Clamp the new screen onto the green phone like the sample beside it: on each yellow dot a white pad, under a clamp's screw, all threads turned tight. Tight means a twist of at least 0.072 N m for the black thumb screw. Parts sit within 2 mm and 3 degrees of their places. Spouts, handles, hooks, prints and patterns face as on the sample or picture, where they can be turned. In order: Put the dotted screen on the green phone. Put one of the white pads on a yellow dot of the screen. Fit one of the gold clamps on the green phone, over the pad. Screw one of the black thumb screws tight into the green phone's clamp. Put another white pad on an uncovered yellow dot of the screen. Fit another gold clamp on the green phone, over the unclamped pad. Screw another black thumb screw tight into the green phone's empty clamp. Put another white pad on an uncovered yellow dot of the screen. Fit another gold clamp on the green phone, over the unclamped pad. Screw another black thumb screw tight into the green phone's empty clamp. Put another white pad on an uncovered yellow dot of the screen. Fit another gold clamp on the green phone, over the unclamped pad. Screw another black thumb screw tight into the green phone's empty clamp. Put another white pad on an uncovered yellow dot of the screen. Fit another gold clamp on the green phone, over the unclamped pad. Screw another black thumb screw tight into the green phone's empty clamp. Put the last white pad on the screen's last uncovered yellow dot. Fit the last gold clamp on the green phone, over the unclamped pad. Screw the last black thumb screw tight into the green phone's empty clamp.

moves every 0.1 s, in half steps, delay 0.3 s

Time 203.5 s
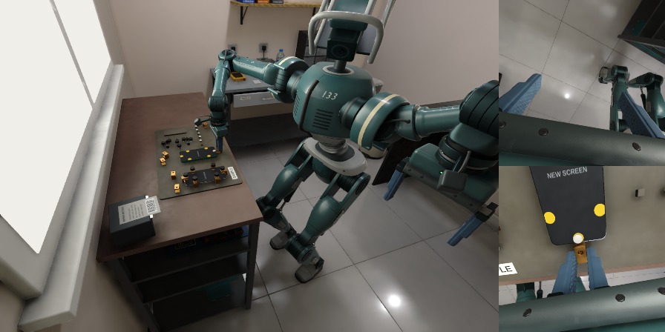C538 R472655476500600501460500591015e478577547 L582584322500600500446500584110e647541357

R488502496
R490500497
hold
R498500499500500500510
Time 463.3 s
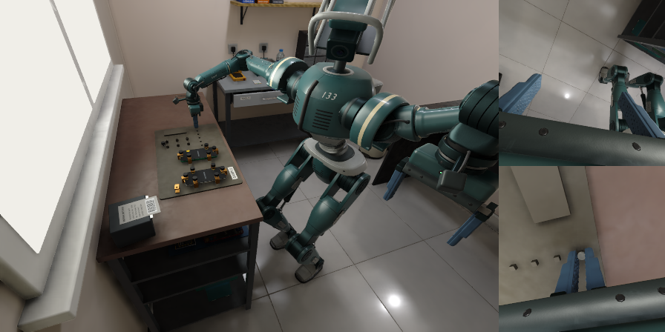C538 R436658532501600501468499595011e498581567 L582584322500600500446500584110e647541357

R503492402
R504498387
R506500381e449540448
R506500379
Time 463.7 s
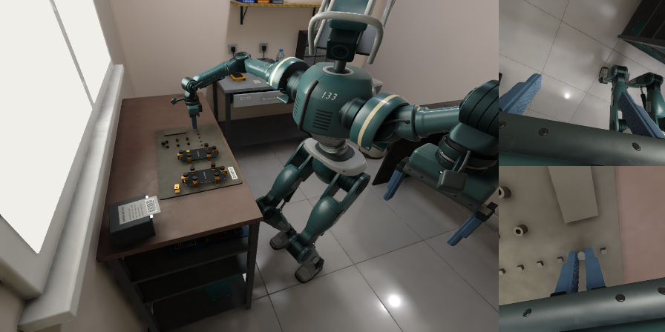C538 R436654521500600501468499595011e495583565 L582584322500600500446500584110e647541357

R503500379
R505502383
R506500394
R505500414
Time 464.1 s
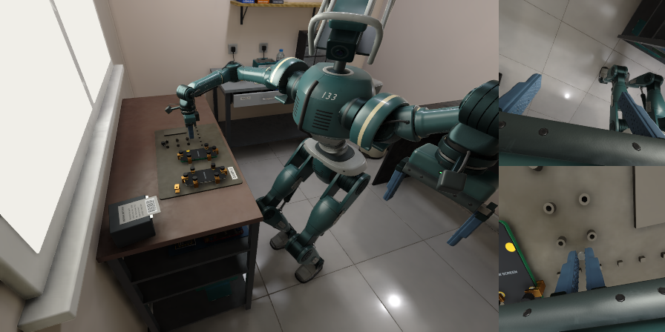C538 R437654495500600501468499595011e485592555 L582584322500600500446500584110e647541357

R501500444
R500500472500498500500
hold
hold
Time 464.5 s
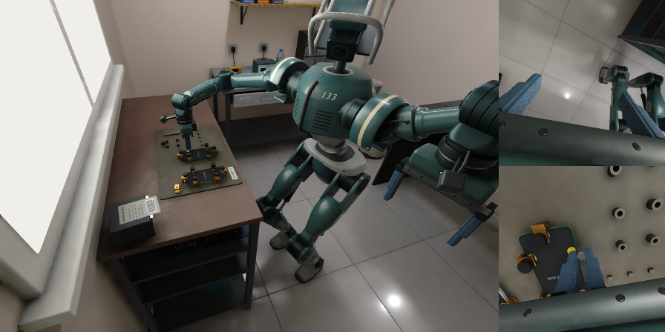C538 R437654475500600501468499595011e476599540 L582584322500600500446500584110e647541357

R500500500
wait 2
R500504500
R500506500
R500508500
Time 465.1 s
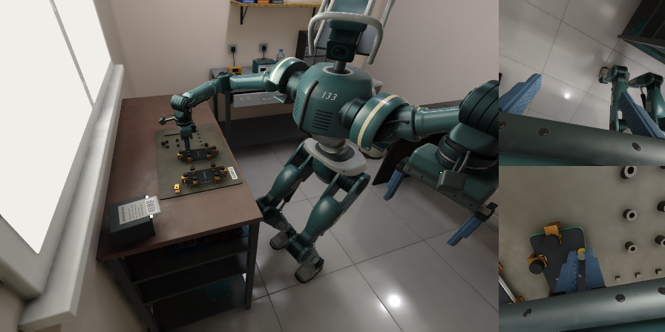C538 R437654473500600501467499594011e474600537 L582584322500600500446500584110e647541357

R500508500
R500508500
R500504500500500500506
hold
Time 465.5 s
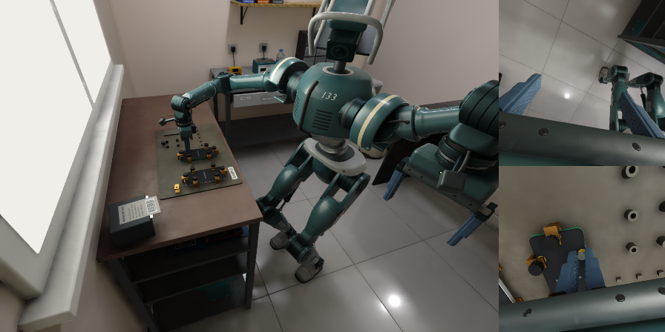C538 R437655473500600501467499594011e474600537 L582584322500600500446500584110e647541357

R500500500
hold
hold
hold
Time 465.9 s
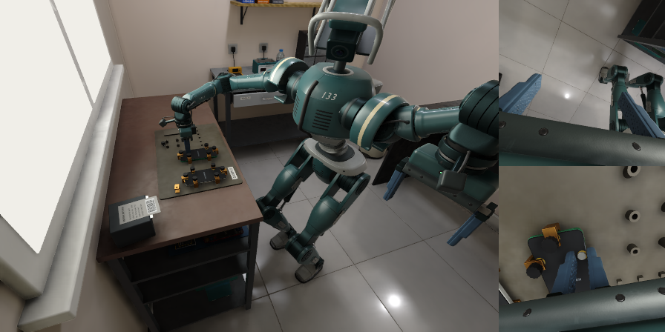C538 R437656473500600501467499594017e474600537 L582584322500600500446500584110e647541357

R499488494500496500500
R501474483500488500500
R503458456500470500500
R504454429500452500509
R506468404500436500500
R507488387500424500500
R506498379500418500500
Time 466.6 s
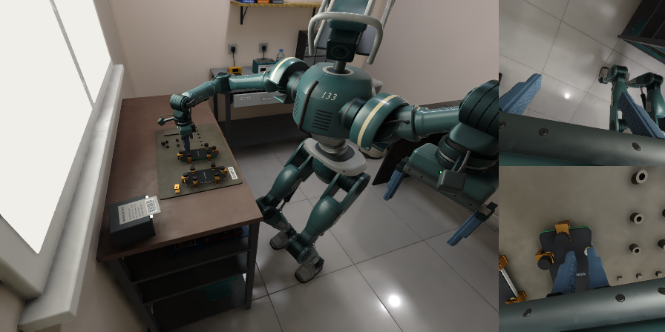C538 R437651468500600501457499590017e473600533 L582584322500600500446500584110e647541357

R506500376500416500500
R506500379500416500500
R506502381499418502500
R505508396499428502500
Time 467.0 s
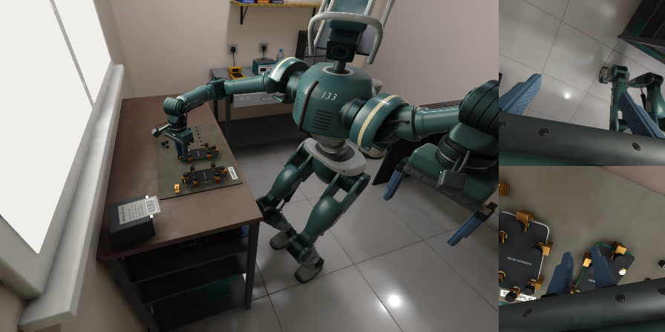C538 R438647446501600501417500556026e467600513 L582584322500600500446500584110e647541357

R504514416499440502500
R501514444500462500500
R501510470500480500500
hold
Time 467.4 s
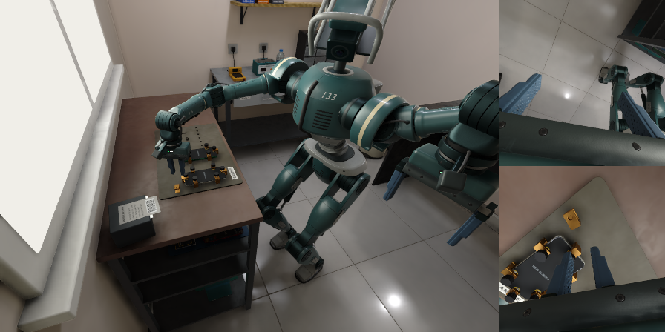C538 R438648421500600502400500502026e467598489 L582584322500600500446500584110e647541357

R498502499497498500500
hold
hold
R500506500
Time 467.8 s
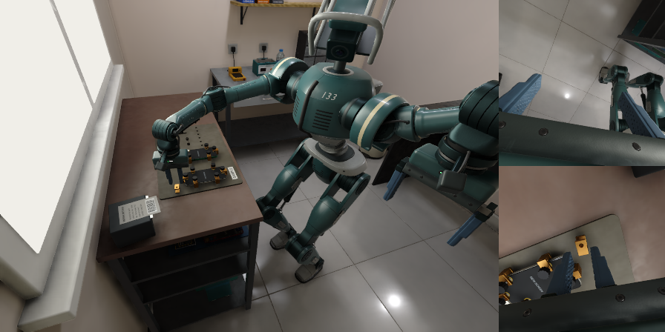C538 R439650413500600502402501483026e469597480 L582584322500600500446500584110e647541357

R500512500
R501518498
R501520498
R500518500
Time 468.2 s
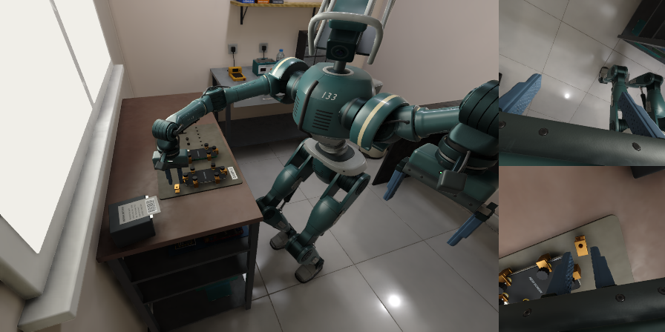C538 R438651413500600501402501482026e469597481 L582584322500600500446500584110e647541357

R499514502
R500510500
hold
hold
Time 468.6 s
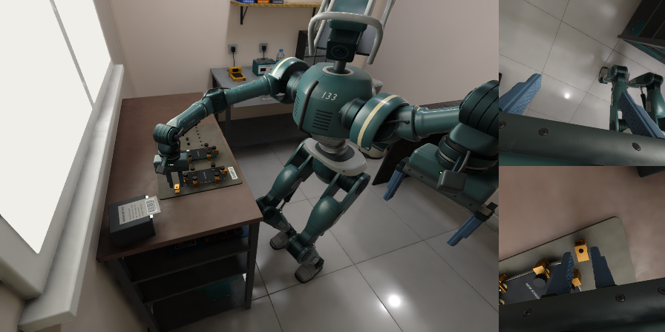C538 R439655413500600501402501482026e469599480 L582584322500600500446500584110e647541357

R500500500500500500484
hold
hold
hold
